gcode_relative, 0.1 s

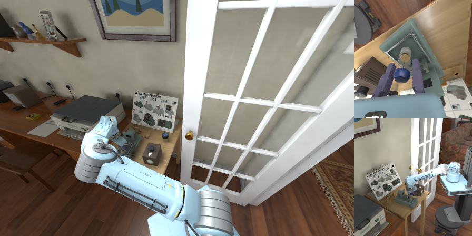R 624 282 117, 0 -1 -100, 83 55 0, 37. Head -25 39. Camera 17 148 751, 70 -33 -63, -43 -90 0

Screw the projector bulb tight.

G91 G1 X-2.9 Y2.1 Z0.1 A0.0 B0.0 C10.5 S37.3
